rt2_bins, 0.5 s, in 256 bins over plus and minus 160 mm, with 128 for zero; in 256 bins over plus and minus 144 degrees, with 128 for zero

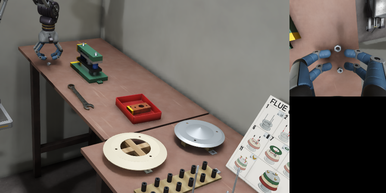R 708 299 886, -1 0 -100, -98 20 1, 29, tips 18 -23 131, 18 22 130, -18 23 131, -18 -23 131. Camera 25 -1435 1650, 54 71 -45, 83 -55 10

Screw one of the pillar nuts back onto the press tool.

0 129 128 111 128 128 127 203 128 130 128 128 125 127 128 125 128 128 131 128
